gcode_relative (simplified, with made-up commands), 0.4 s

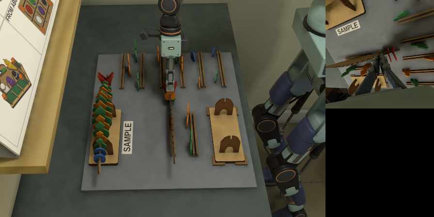R 549 86 99, 3 23 -97, -7 -97 -24, 3. Base. Camera 672 1150 1097, -6 -69 -72, -99 10 -1

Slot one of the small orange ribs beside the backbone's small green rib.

G91 G1 X0.2 Y2.5 Z-0.2 A0.0 B0.0 C0.0 S0.0
